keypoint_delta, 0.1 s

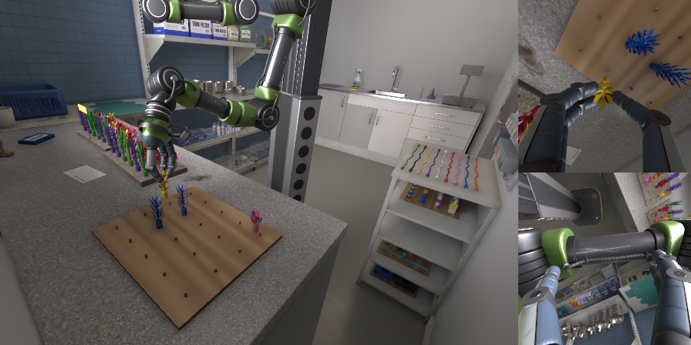R -243 -226 1254, 0 100 0, -91 0 -42, 126, tips 0 -75 146, 12 74 147, -12 74 147. L -244 312 582, 0 100 0, -13 0 -99, 18, tips 0 18 144, 12 -17 146, -12 -17 146. Base. Camera 1324, 3 45 89, 100 -6 0

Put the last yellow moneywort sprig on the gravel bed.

R500500500500500500500500500 L499446501502500515498500486t500496498i500504499m500504499 B500500500
